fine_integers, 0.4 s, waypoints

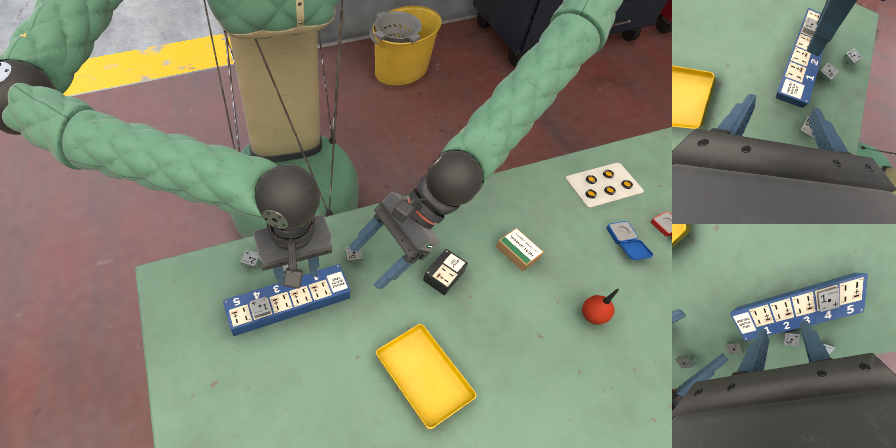R 872 -74 90, 0 0 -100, 10 -100 0, 45. L 868 54 72, 21 -68 -70, -96 -29 0, 76. Camera 1298 -98 830, -56 12 -82, 20 98 0
87230,-7408,9027,-31377,-1554,38,4516,86796,5447,7238,20348,-15149,8576,7585

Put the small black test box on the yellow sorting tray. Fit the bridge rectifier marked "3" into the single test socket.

82032,7327,7432,-31397,-75,46,4516,87284,18026,6930,20108,-10831,12936,7585
